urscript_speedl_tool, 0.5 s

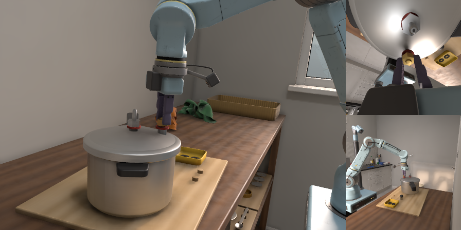R -4 141 622, -1 100 0, -43 -1 90, 20. Camera 335, 2 21 98, 100 -8 0

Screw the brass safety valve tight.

speedl(in_tool([0.018, 0.007, 0.001, -0.01, 0.00, 2.08]), a=5)
rq_move(253)
